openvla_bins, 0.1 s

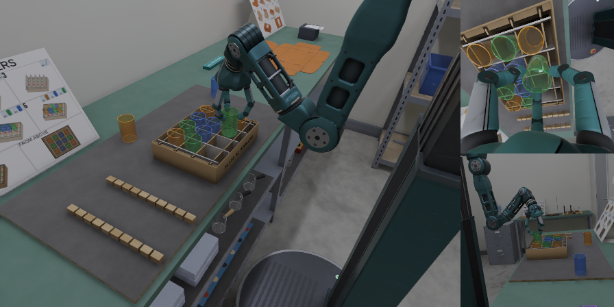R 0 -119 865, -6 76 64, 28 63 -72, 43, tips 0 -30 152, 26 15 152, -25 15 152. Base. Camera 569, 5 -79 -61

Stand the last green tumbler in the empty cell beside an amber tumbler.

127 135 134 128 128 128 50 128 128 128 128 128 128 128 128 128 128 128 128
